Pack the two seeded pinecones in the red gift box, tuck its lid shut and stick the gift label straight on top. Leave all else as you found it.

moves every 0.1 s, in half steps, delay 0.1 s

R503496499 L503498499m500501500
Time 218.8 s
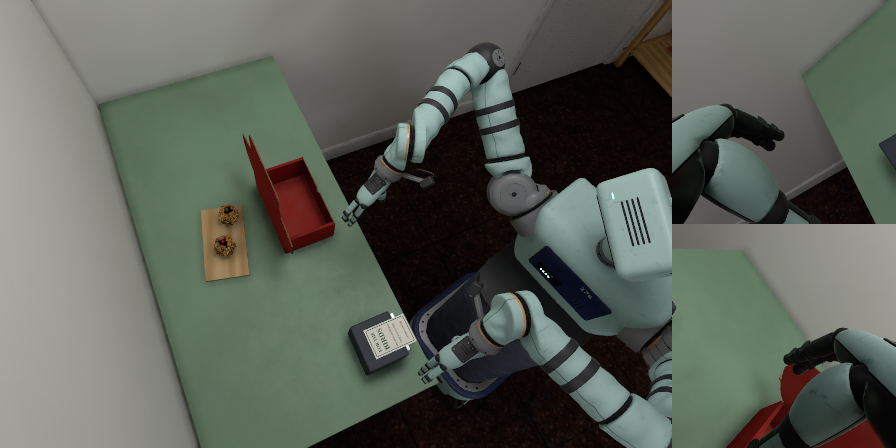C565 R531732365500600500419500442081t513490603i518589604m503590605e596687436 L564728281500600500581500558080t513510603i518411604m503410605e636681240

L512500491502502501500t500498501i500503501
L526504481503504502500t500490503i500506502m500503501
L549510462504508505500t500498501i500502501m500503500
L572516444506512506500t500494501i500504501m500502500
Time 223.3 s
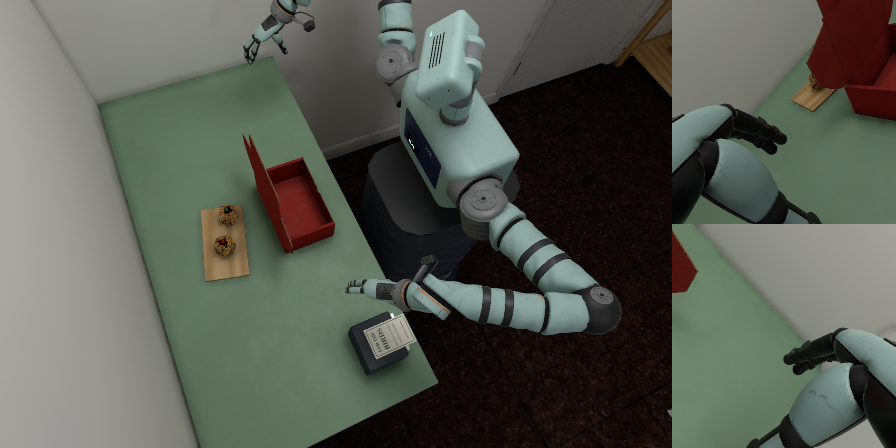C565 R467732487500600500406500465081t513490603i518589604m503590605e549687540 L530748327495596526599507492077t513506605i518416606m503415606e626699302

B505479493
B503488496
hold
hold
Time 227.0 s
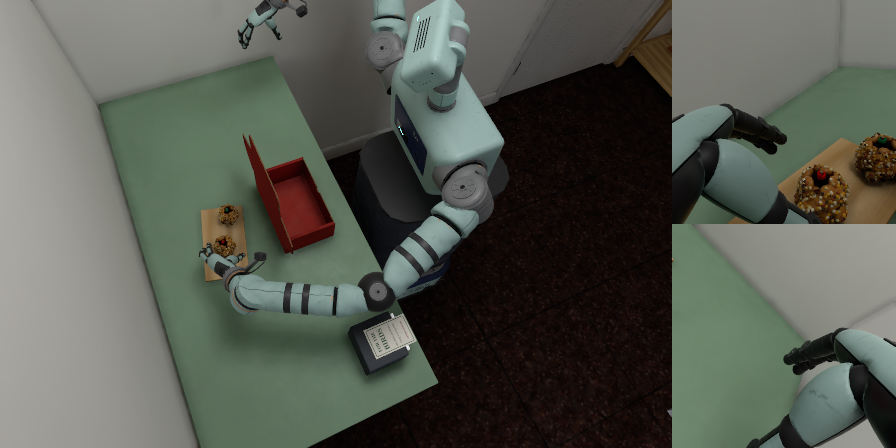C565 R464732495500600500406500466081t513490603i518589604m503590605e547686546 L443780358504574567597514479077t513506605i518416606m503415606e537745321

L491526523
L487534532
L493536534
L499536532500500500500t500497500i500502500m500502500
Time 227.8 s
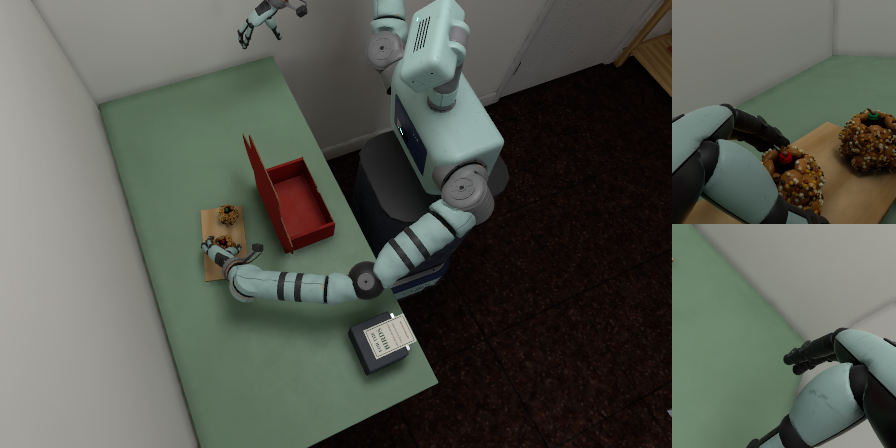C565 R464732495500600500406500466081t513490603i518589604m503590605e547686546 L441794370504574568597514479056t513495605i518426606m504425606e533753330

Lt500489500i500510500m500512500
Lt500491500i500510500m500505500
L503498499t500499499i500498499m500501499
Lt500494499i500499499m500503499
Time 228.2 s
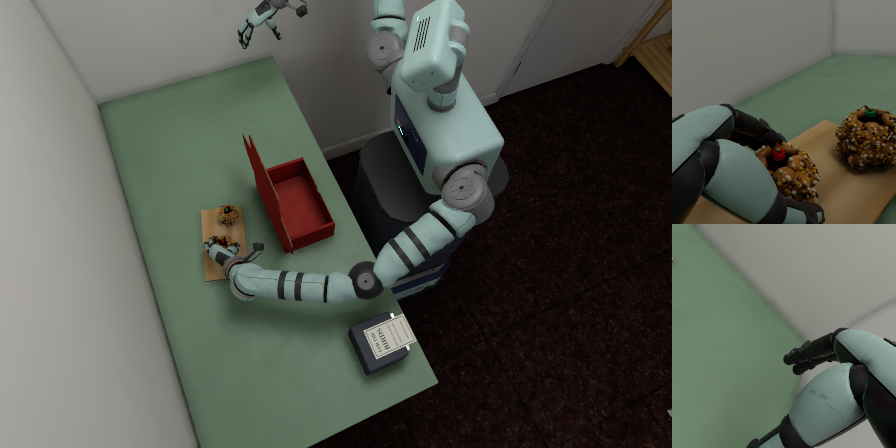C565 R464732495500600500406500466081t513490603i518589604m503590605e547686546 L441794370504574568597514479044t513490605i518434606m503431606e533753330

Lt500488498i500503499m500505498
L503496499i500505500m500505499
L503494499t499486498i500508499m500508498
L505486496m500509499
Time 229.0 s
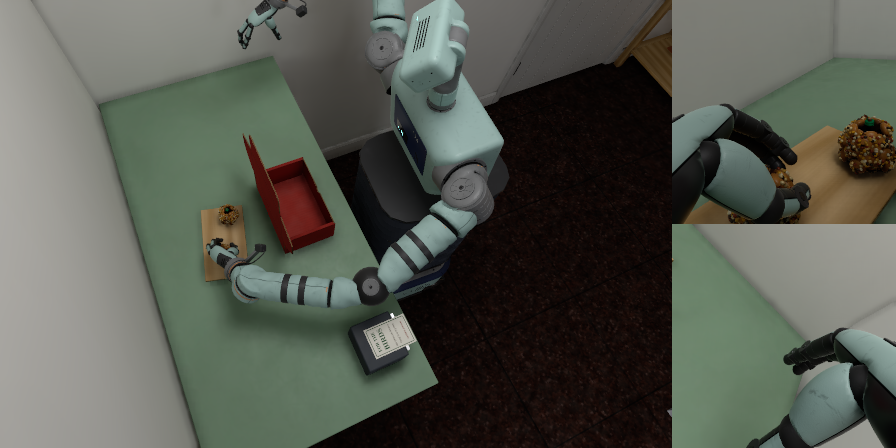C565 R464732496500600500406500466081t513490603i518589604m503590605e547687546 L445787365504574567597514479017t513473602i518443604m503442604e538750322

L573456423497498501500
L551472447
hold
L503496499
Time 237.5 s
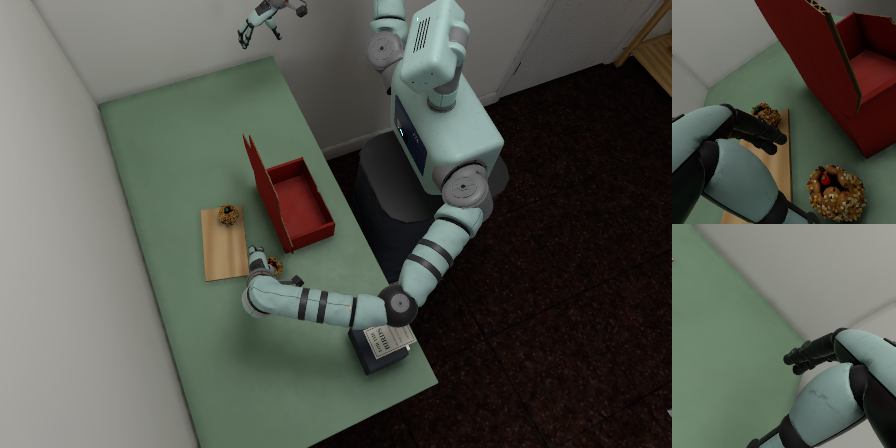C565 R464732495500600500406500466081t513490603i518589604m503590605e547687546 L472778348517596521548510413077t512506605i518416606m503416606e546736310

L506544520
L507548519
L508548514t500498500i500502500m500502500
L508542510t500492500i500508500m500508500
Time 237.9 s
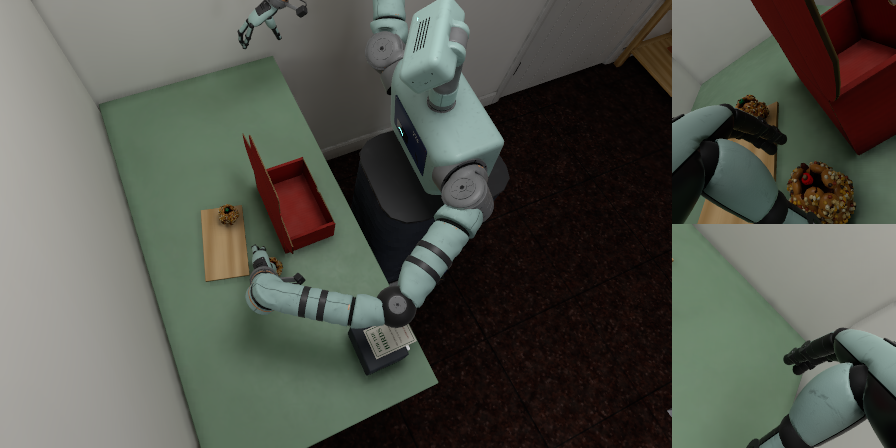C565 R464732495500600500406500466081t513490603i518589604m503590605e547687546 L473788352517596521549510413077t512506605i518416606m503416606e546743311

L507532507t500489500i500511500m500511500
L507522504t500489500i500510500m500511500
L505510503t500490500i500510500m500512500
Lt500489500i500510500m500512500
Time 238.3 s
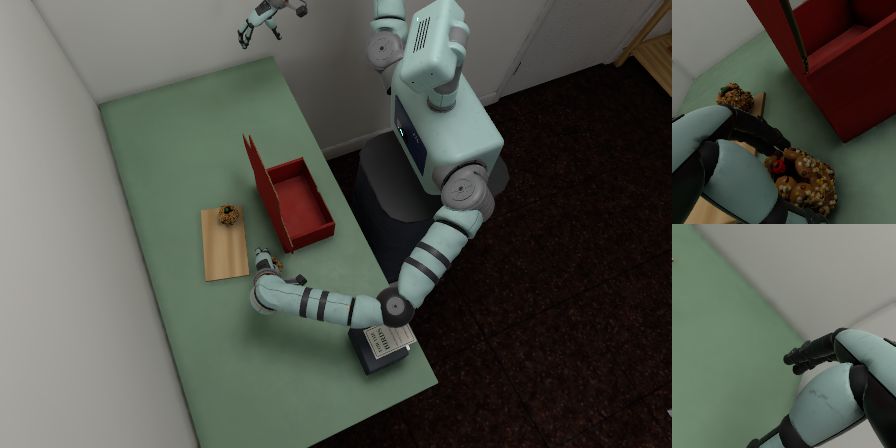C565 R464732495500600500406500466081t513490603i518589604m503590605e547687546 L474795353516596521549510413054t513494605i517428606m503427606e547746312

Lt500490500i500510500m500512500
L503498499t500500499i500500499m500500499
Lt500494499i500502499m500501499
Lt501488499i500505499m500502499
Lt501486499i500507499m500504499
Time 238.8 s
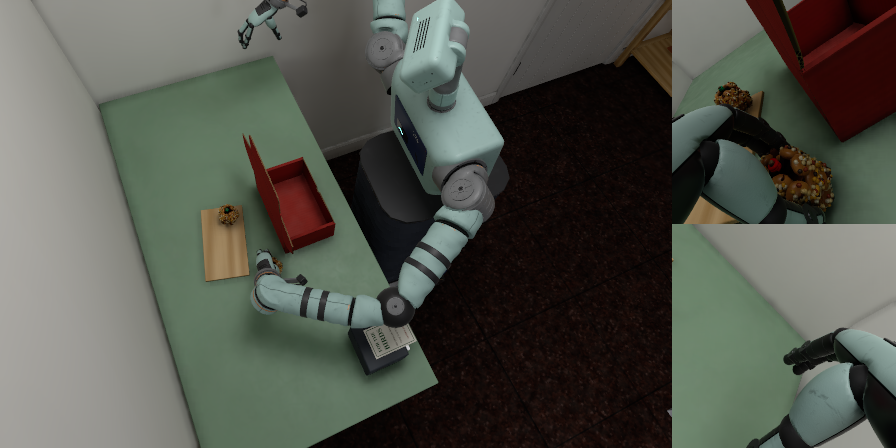C565 R464732495500600500406500466081t513490603i518589604m503590605e547687546 L474795354516596521549510413044t513490605i518433605m503433605e547746312

Lt501485498i500509499m500507499
Li500510499
Lt500486498
L502494501i499509499
L503492499
L503486499
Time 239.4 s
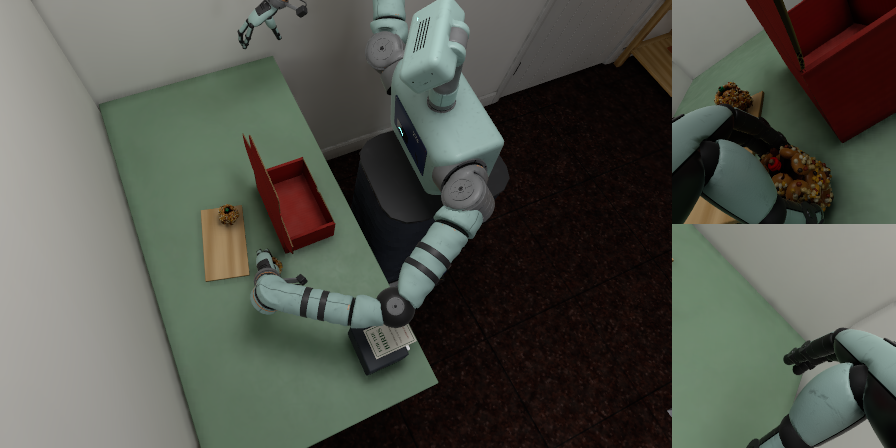C565 R464732495500600500406500466081t513490603i518589604m503590605e547687546 L474795354516596521549510413043t513490604i518434605m503434606e547746312

L503480499
L502478501e497484498
L502478501
L503482499
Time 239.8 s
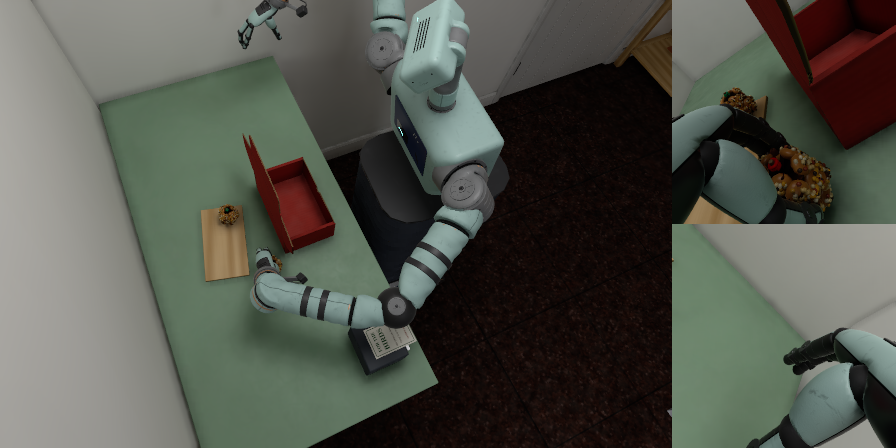C565 R464732495500600500406500466081t513490603i518589604m503590605e547687546 L474791354516596521549510413043t513490604i518434605m503434606e547743311

L503488499
hold
hold
hold
L505492489500496500500
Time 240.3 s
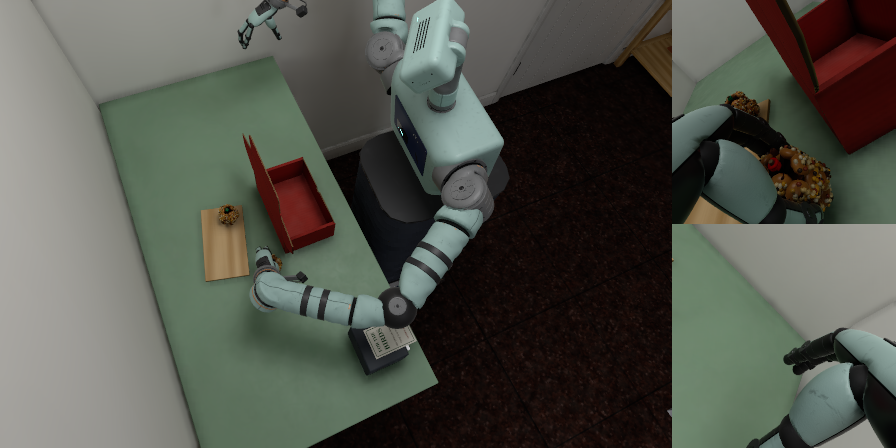C565 R464732495500600500406500466081t513490603i518589604m503590605e547687546 L474790354516596521549510413043t513490604i518434605m503434606e547742311

L509486475499492502500
L519478458499488502500
L530472443500482500500
L547470439501476498500
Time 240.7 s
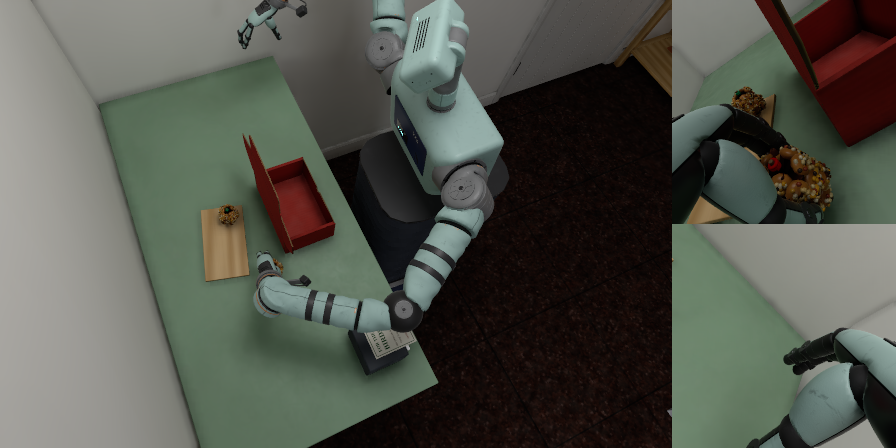C565 R464732495500600500406500466081t513490603i518589604m503590605e547687546 L476787347514597521555510417043t513490604i518434605m503434606e554739305

L563468443500470500500
L578468461500466500500
R503498499t500502501i500498501m500497500 L589468485501466498500e608446466
R496504488495496497500t500503501m500499500 L589468512501464498500e601436477
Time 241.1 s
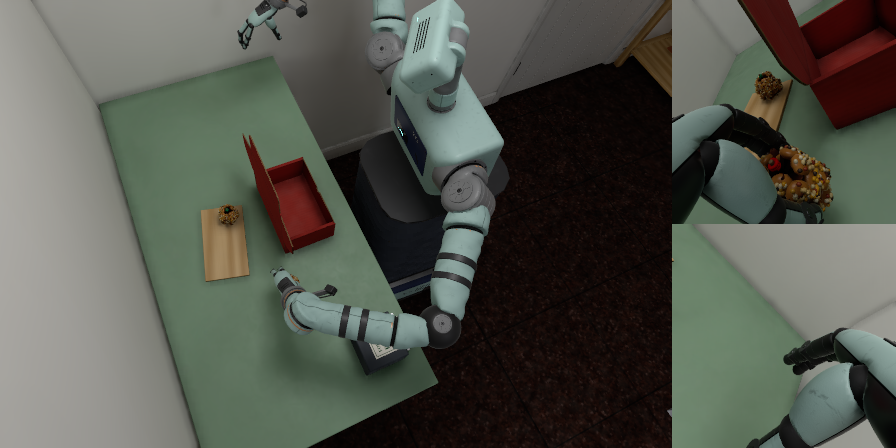C565 R465732495500600500406500466081t513490603i518589604m503590605e547687546 L491780337509597524574510433043t513490604i518434605m503434606e577730296

R487514471490488494500t500515504i500491503m500495501 L581466536501464498500
R473528448483480490500t500503501i500497501m500497500 L565462559503466499500
R462536428478474486500t500512502i500493501m500496500 L547458573503466499500
R458544415474472484500t500496499i500502499m500500499 L525460586501468498500
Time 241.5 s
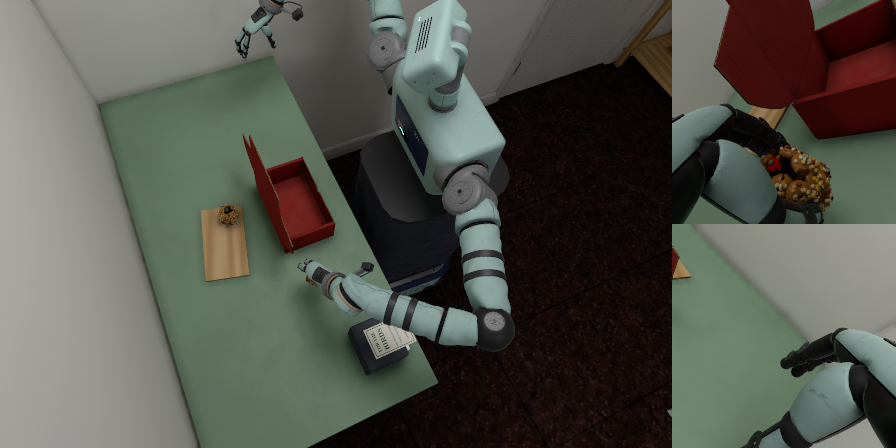C565 R461737486507599491410503456074t513498606i518583606m503585606e532694547 L507773346502597525589510456043t513490604i518434605m503434606e592717295

R458546408472472485500t500504500i500499500m500498500 L506462593501470498500
R456544407473474486500t500493498i500504499m500501500 L489468594502472501500m501507498
R454542406477476488500t500495499 L477474594502474501500
R453544405479478489500m500501500 L467482595502476501500
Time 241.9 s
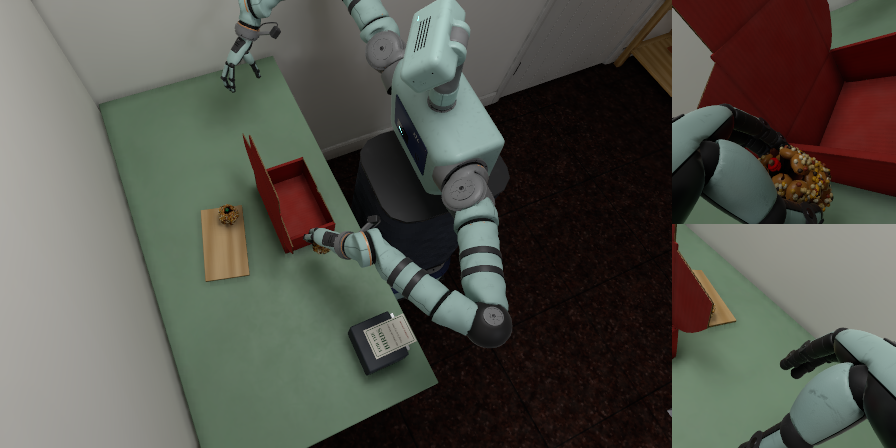C565 R451747465524594475422503437073t513498605i518583606m503584605e508711542 L506766366497597525597509476043t513490604i518434605m503434606e578719296

R453544405480478490500 L462490596502478501500
R454544406479480492500 L460500595502482501500
R459544407481482493500 L461508594502484501500
R463546404484484492500 L461516591502484501500
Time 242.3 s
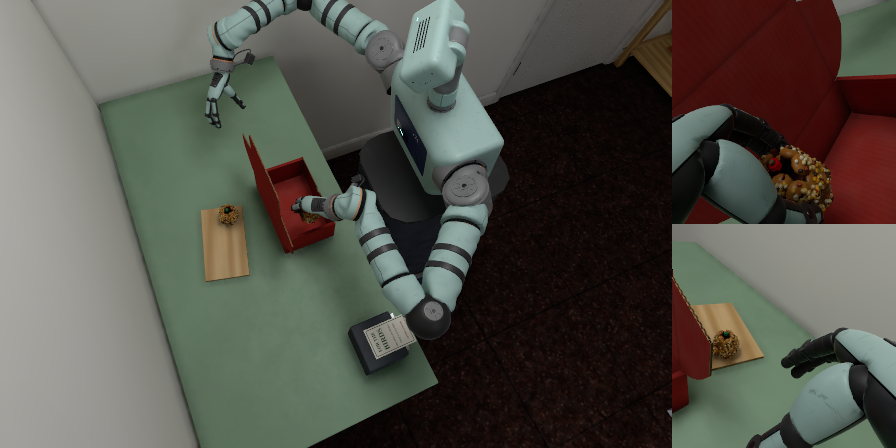C565 R441757444537587466434499425078t513494605i518585605m503585605e490728526 L496765387493597524599510491043t513490604i518434605m503434605e549726307

R465548404484484492500e447556404 L462524585502484501500
R474548402485484493500e455552397 L469536573500488500500
R479550400487486494500e466554392 L475546560500492500500
R487550403487488494500e477548389 L481558542
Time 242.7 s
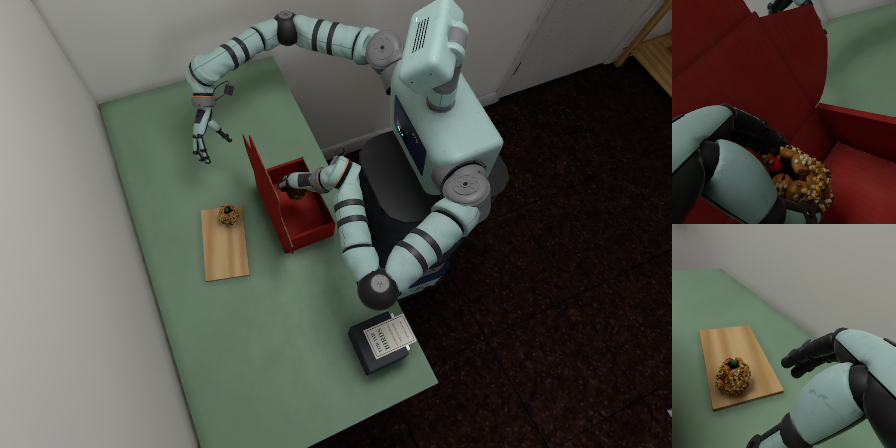C565 R434768423548579463444495417078t513494605i518585605m503585605e480740504 L488772405490597523599510501043t513490604i518434605m503434605e532734323

R493548411487490494500 L488568528
R497534432490492496500 L493570515e500550519
R501522456496494500500 L499566506501498498500e505544510
R504508479 L502550501e509536505
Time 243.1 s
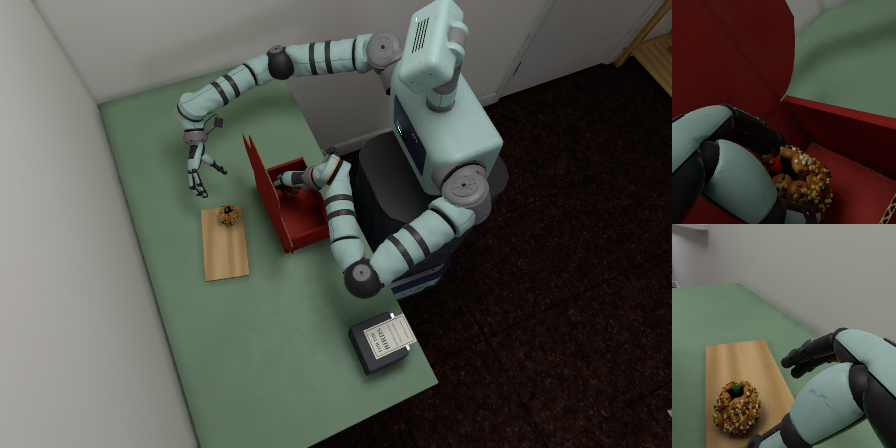C565 R432778406555574460451490414078t513494605i518585605m503585605e478746485 L484787411489597524599510502043t513490604i518434605m503434605e530744328

R503500495 L503536499e508526502
L504522500
L503510499t500489499i499506500m501505499
Lt500496500i500502500m500502500
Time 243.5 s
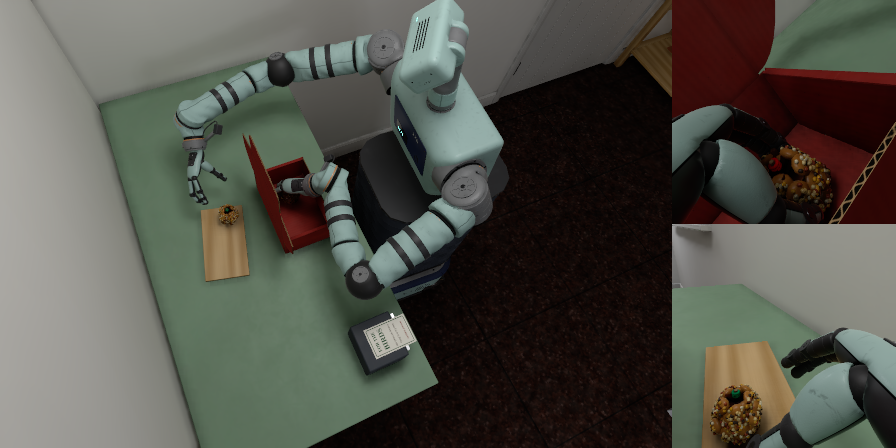C565 R432779404555574460451490413078t513494605i518585605m503585605e478746484 L485794411490597524599510503043t513490604i518434605m503434605e531748329

Lt500501500i500499500m500499500
L503496499t500501500i500499500m500499500
Lt500502500i500498500m500498500
Lt500502500i500497500m500498500
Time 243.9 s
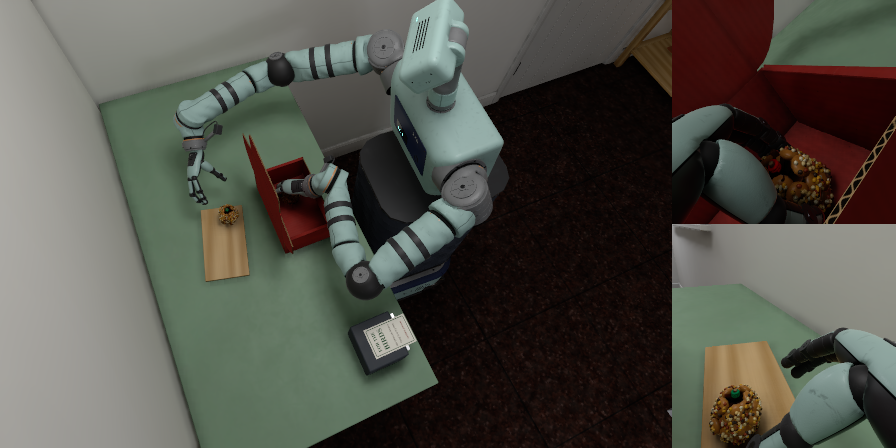C565 R432779404555574460451490413078t513494605i518585605m503585605e478746484 L485794411490597524599510503046t512492605i518433605m503433606e532748329

Lt500505500i500494500m500493500
Lt500506500i500492500m500491500
hold
R504494500 Lt500502500
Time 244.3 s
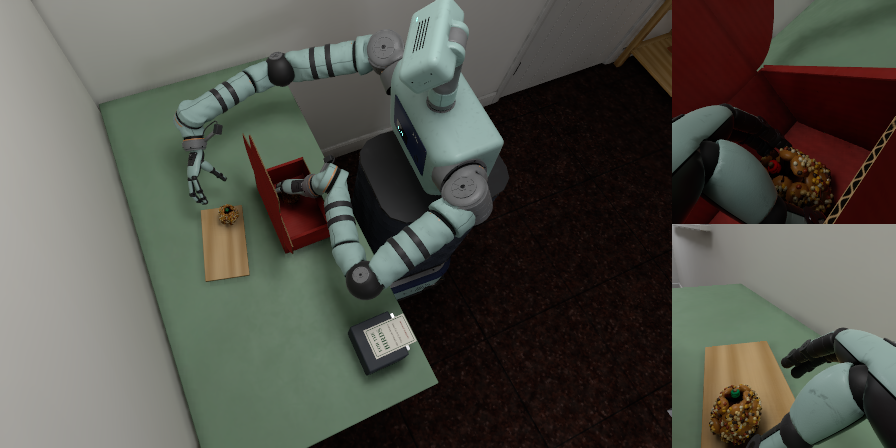C565 R432779404555574460451490413078t513494605i518585605m503585605e478746484 L485794411490597524599510503058t512497605i518426606m503425606e531748329

R506492499
hold
hold
R506504494 L503482499
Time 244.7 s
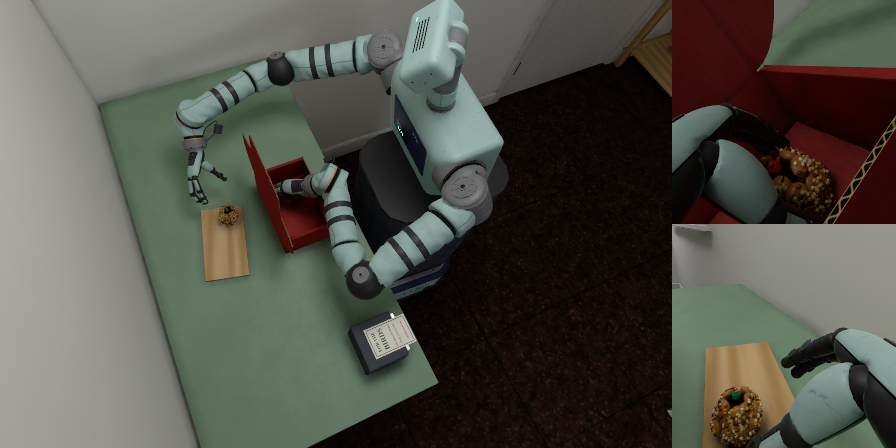C565 R432779404554574460451490413078t513494605i518585605m503585605e478746484 L485794411490597524599510503061t512498605i518424606m503423606e531748329

R509514485 L503464499
R515526476 L502444501
R518536471497500501500 L504426498500502500500
R524540472 L509422489500508500500
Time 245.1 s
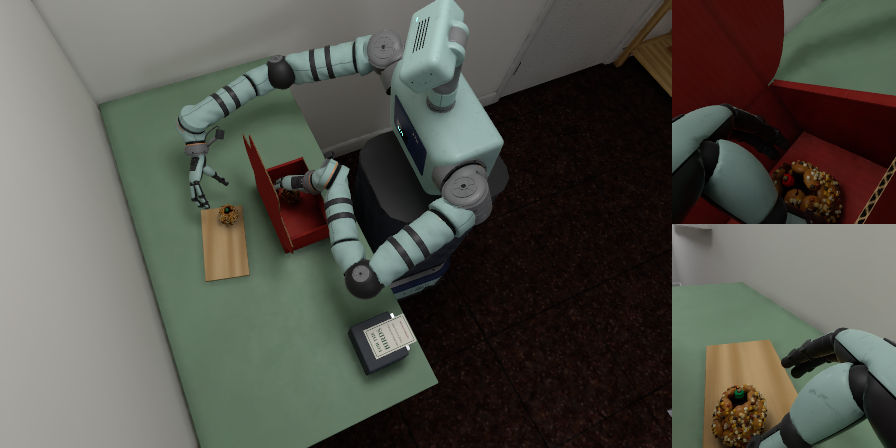C565 R434784400555574460451490413078t513494605i518585605m503585605e479750481 L485785411490597524599510503061t512498605i518424606m503423606e530741328

R526540476t500502500i500497500m500497500 L517428475498514499500t500498500i500502500m500503500
R526532481t500508500i500491500m500492500 L533442450497522498500t500495500i500504500m500505500
R524524484t500511500i500488500m500488500 L546458425498526496500i500504500
R516514489t500510500i500489500m500488500 L551468405498526496500t500499500i500499500m500501500e597460407
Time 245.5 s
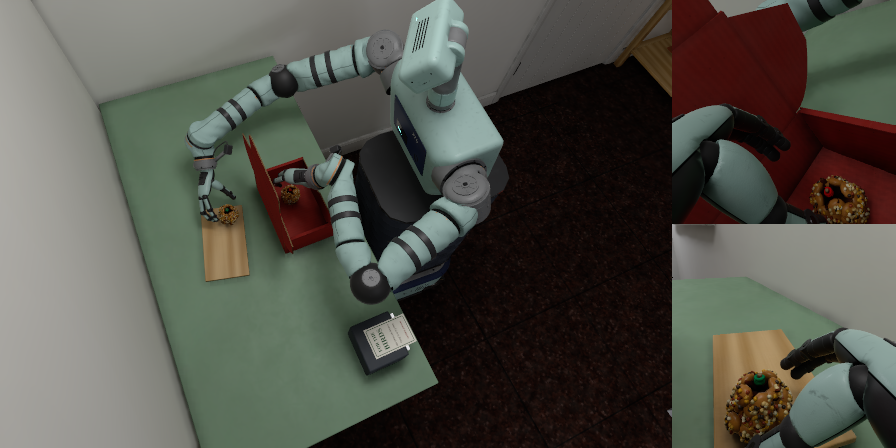C565 R439792395555573460451489413068t513499605i518578606m503580605e481755480 L490771403494597524599509490056t512495605i518426606m503426606e539731315

R510508495t500510500i500489500m500488500 L553476394498526496500t500496500i500502500m500502499e617458412
Rt500510500i500489500m500488500 L551484390498524496500t500499500m500502500
R504496500t500510500i500489500m500488500 L547490390498522496500t500497500i500502500
Rt500501500i500500499m500500499 L545496389498522496500t501491500i500505500m500504500
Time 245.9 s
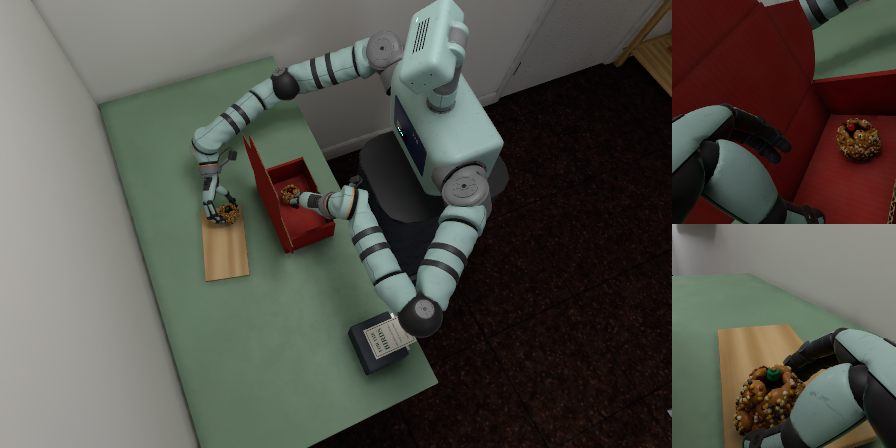C565 R440794394555573460451489414047t513508605i518567606m503567606e481756480 L501767379500597523596507472051t512492605i518428606m503429605e567722299

Rt500507499i500498499m500500499 L541500387498524496500t500499500i500501500m500501500
Rt500514499i500495499m500499499 L538502389498524496500t500502500
Rm500497499 L534502399498522496500m500498500
Rt501514498i499491499m500493499 L527502425499518497500
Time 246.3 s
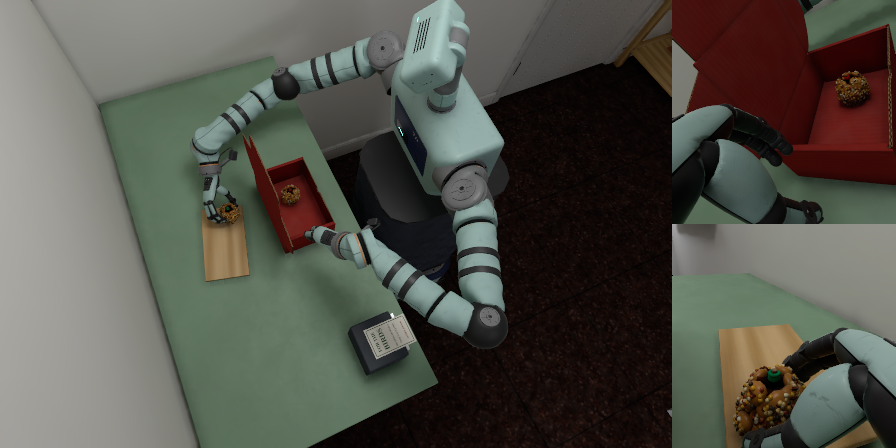C565 R441794394555574460451489414046t513509605i518567605m503568605e481756480 L510767355505598521589505455047t513490605i518430606m503430605e591713296

Rt501514498i499490499 L519502453498514499500
L510500476
hold
hold
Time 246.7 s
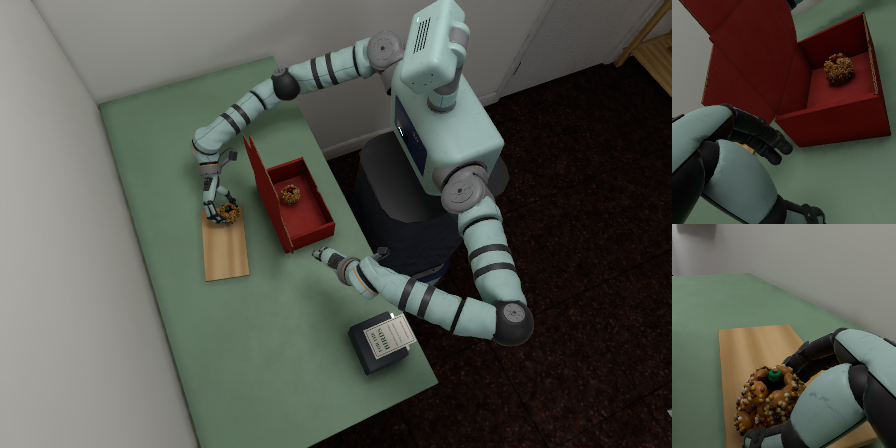C565 R440794393555573460451489414045t513509604i518566605m503567605e481756479 L514768346507598520585504448050t513492605i518430606m503429605e596712296

hold
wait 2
R501498506 L502498504
hold
L501498503
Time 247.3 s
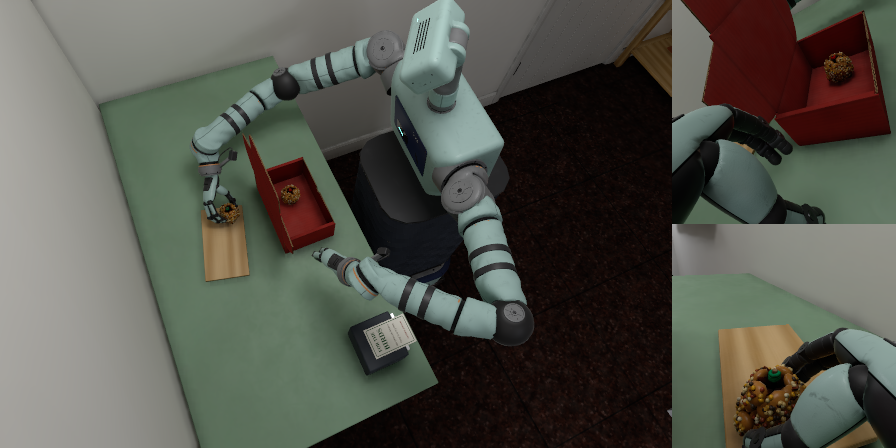C565 R440794394555573460451489414045t513509604i518566605m503567605e481756480 L514768346508598519585504448050t513492605i518430606m503429605e595712296

hold
hold
R503492502t499515499m501494499
R503486502
R501478503
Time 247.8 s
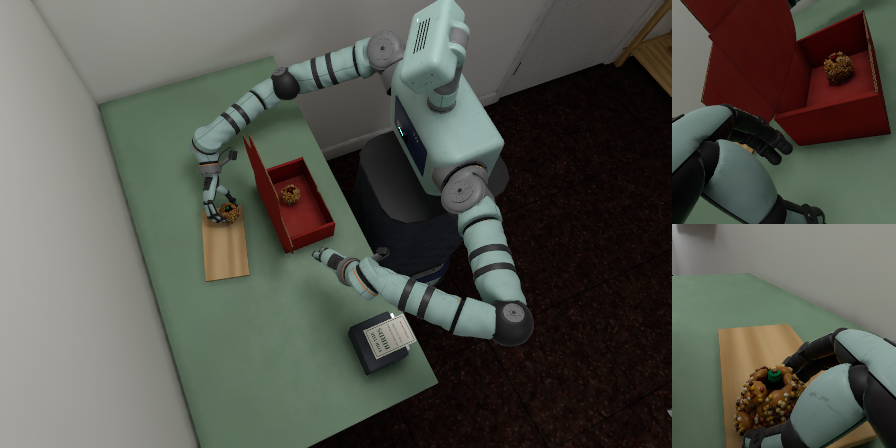C565 R440794394555574460451489413044t513509605i518565605m503567605e481755480 L513768346508598520585504448050t513492605i518430606m503429605e595712296

R501474503
R503476502
R503482502
hold
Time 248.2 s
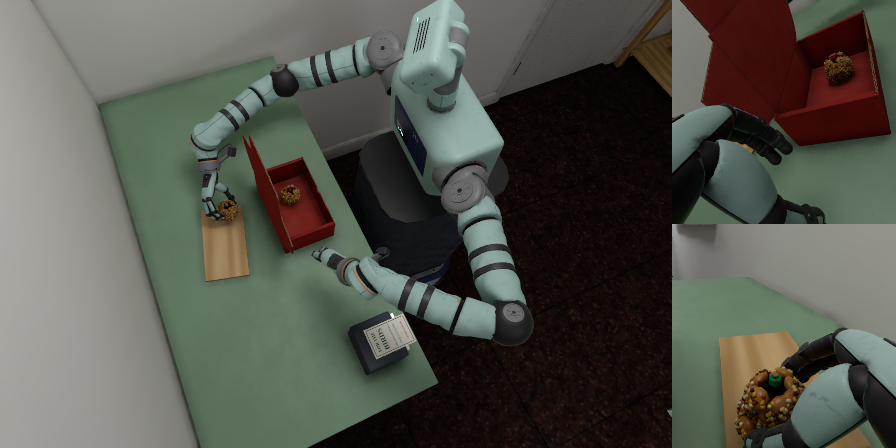C565 R440790394554574460451489414044t512509605i518565605m503567605e480754482 L514768346508598520585504448050t513492605i518430606m503429605e595712296

R502494501
hold
hold
R499492513
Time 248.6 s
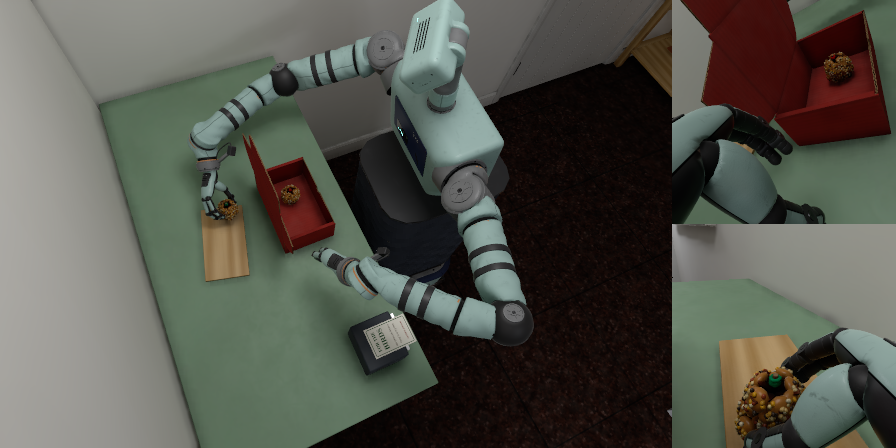C565 R440789394555574460451489414044t512509605i518565605m503567605e480753481 L513768346508598520585504448050t513492605i518430606m503429605e595712296

R492488528502502501500
R485482547
R479476565501502503500
R477472582501502503500t502515498
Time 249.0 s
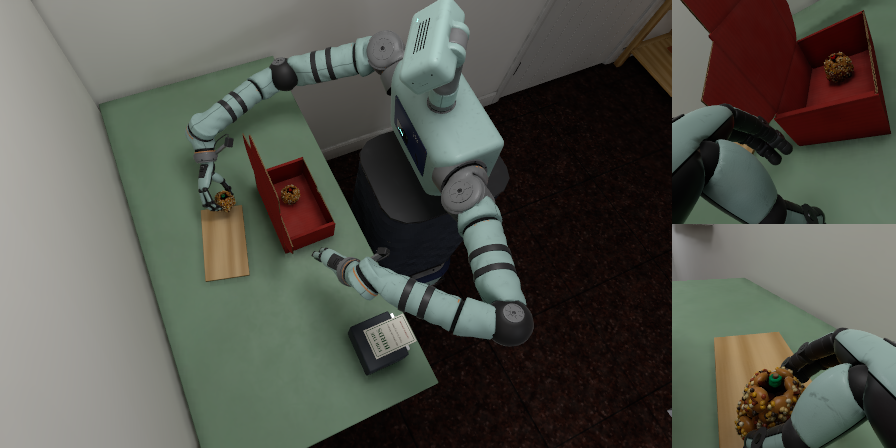C565 R437786403553575460450489414044t512509605i518565605m503567605e480752488 L513768346508598520585504448050t513492605i518430606m503429605e595712296

R480470593502502504500
R489470599
R500470599503502502500
R515474598502502504500e521480584
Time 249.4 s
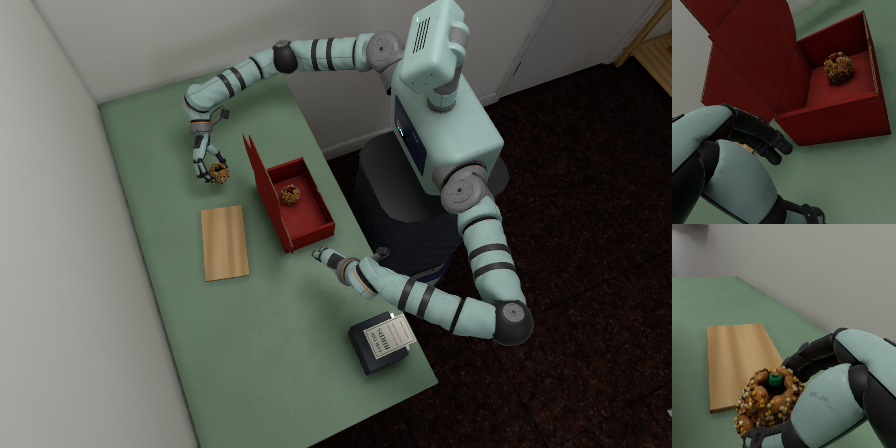C565 R433780424550577460448489415044t513509605i518565605m503567605e482749504 L513768346508598520585504448050t513492605i518430606m503429605e595712296

R530476596502502504500
R546476589503502502500
R558474581503502502500
R572474566502502504500
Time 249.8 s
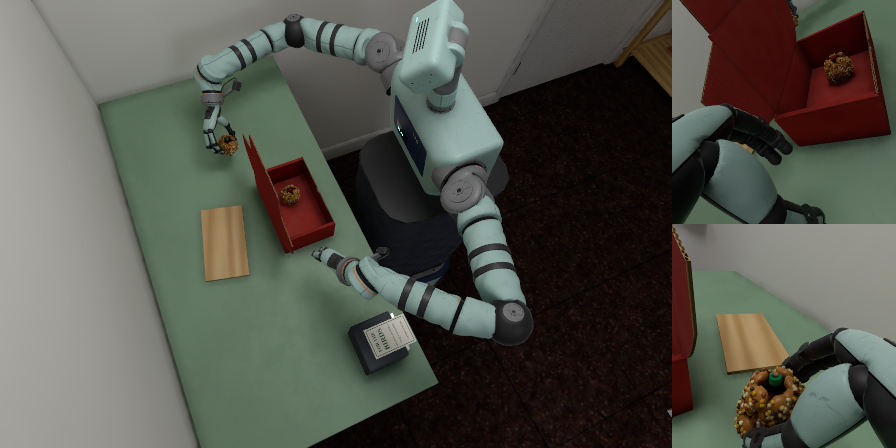C565 R442775444546580461447489416044t513509605i518565605m503567605e491743525 L513768346508598519585504448050t513492605i518430606m503429605e595712296

R583472549502502504500
R589472524502502504500
R593470501502502504500
R591470474503502502500
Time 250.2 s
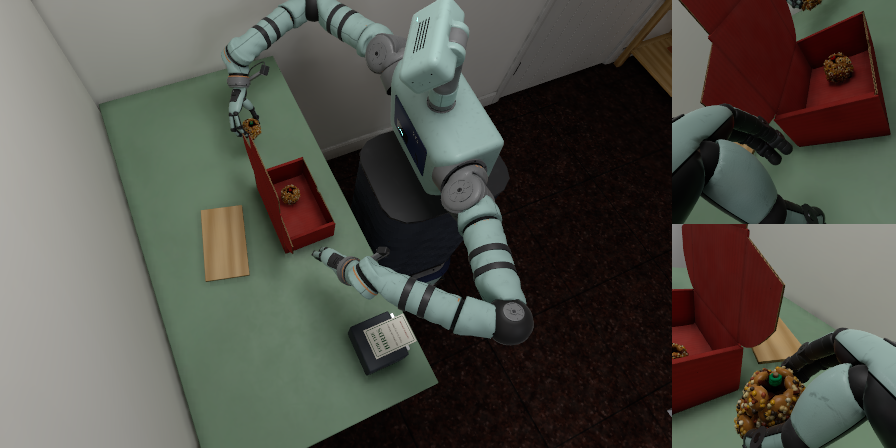C565 R461770450541582461445489417044t513509605i518565605m503567605e504733541 L513768346508598519585504448050t513492605i518430606m503429605e595712296

R586474452503502502500
R578476435502502504500
R569480423502502504500
R558484414501502503500
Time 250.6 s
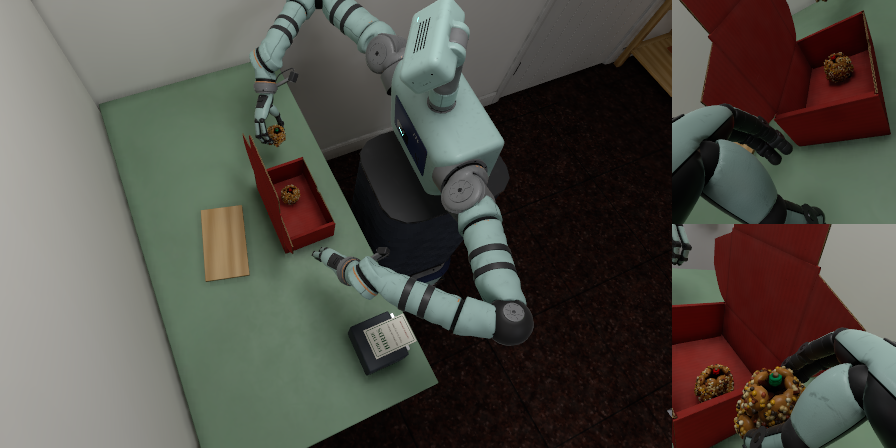C565 R477765437538585463443490418044t513509605i518565605m503567605e503728540 L513768346508598519585504448050t513492605i518430606m503429605e595712296

R549488408501502503500
R545496403501502503500
R540502400501502506500
R533510401501504506500
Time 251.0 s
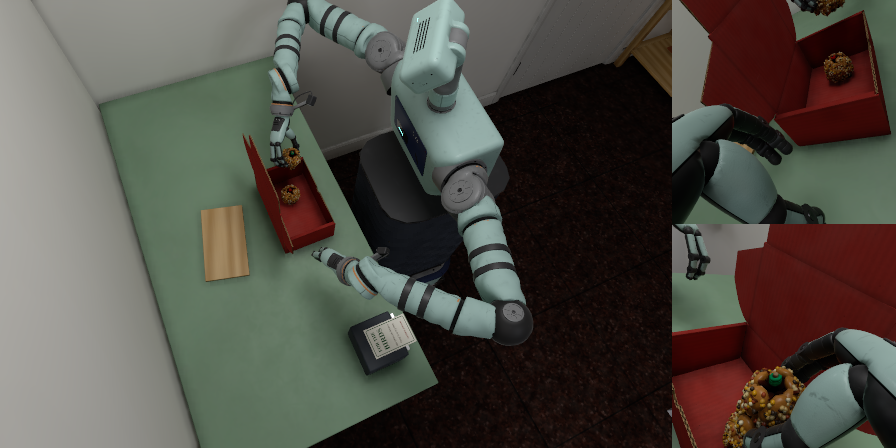C565 R487765417535586464442490419044t513509605i518565605m503567605e489734525 L513768346508598519585503448050t513492605i518430606m503429605e595712296

R528518402
R523530413501502503500
R521542428
R516554447
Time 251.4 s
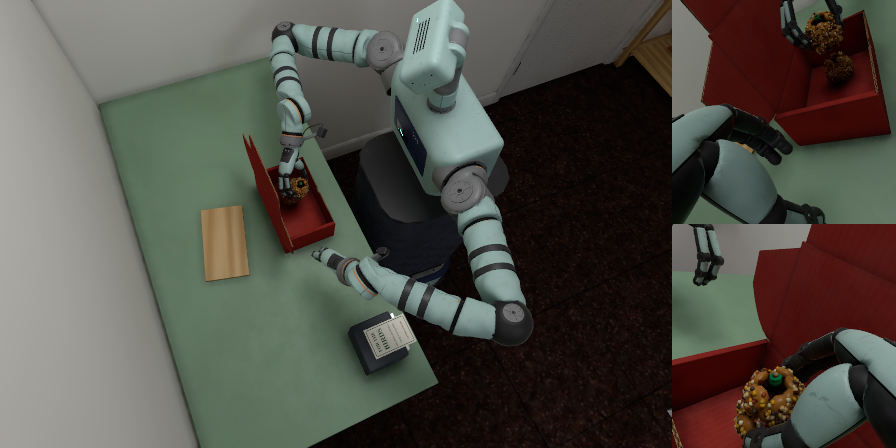C565 R492773397533587465441490420044t513509605i518565605m503567605e481745505 L513768346508598519585504448050t513492605i518430606m503429605e595712296

R513564463499502502500
R509566477
R507560488
R505550496t500514499m500493499
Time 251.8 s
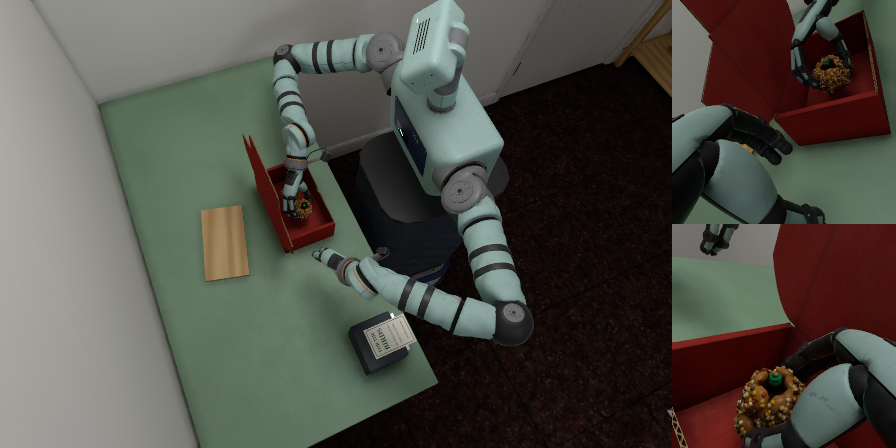C565 R493787391533588464441489420044t513509605i518565605m503567605e484756500 L514768346508598519585504448050t513492605i518430606m503429605e595712296

R503536499
R502520501
R502508501t500511499i500494499m501495499
Rt500504500i500498500m500499500
